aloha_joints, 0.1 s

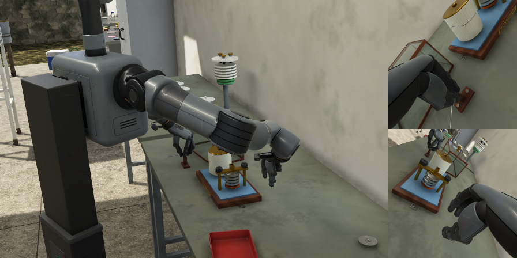R joints 3 80 -27 112 102 -34 -45, 480 -308 138, 8 12 -99, 58 80 14, 34, tips 17 21 123, 26 72 124, 6 72 124, -13 40 67. L joints 30 63 -59 98 74 -29 -19, 548 222 62, 3 -2 -100, -61 79 -3, 3, tips 17 -32 123, 24 -47 124, 6 -57 125, -13 -48 121. Torso joints 831. Base. Camera -629 -1216 837, 61 71 -34, 74 -67 -6
[0.530, 1.094, -1.038, 1.712, 1.300, -0.512, -0.336, 0.03, 0.017, -0.032, 0.123, 0.024, -0.047, 0.124, 0.006, -0.057, 0.125, -0.013, -0.048, 0.121, 0.050, 1.390, -0.472, 1.963, 1.787, -0.596, -0.790, 0.36, 0.017, 0.021, 0.123, 0.026, 0.072, 0.124, 0.006, 0.072, 0.124, -0.013, 0.040, 0.067, 0.831, 0.000, 0.000, 0.000]

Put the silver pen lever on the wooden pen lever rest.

[0.533, 1.093, -1.037, 1.708, 1.307, -0.514, -0.342, 0.06, 0.017, -0.031, 0.123, 0.024, -0.050, 0.124, 0.006, -0.058, 0.125, -0.013, -0.050, 0.121, 0.040, 1.458, -0.572, 2.105, 1.392, -0.418, -0.283, 0.36, 0.017, 0.021, 0.123, 0.026, 0.072, 0.124, 0.006, 0.072, 0.124, -0.013, 0.040, 0.067, 0.831, 0.000, 0.000, 0.000]
